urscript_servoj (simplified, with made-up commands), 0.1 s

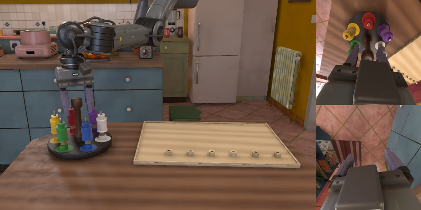R joints 11 0 2 89 -1 -100 -1, 497 -261 908, 0 0 -100, 0 -100 0, 94. L joints 33 25 42 56 -44 -99 -86, 490 626 977, 0 0 -100, -99 -15 0, 53. Torso joints 568. Base. Camera 484 1438 1247, -26 -91 -31, -96 28 -1
right: servoj([0.1935, 0.0048, 0.0351, 1.5529, -0.0119, -1.7463, -0.0236])
right: rq_move(0)
left: servoj([0.5743, 0.4372, 0.7386, 0.9844, -0.7632, -1.7265, -1.4971])
left: rq_move(111)
set_torso([0.568])
set_base([0.000, 0.000, 0.0000])

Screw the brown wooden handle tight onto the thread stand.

left: servoj([0.5689, 0.3997, 0.7877, 1.0979, -0.7998, -1.7693, -1.4938])
set_base([0.000, 0.000, 0.0005])
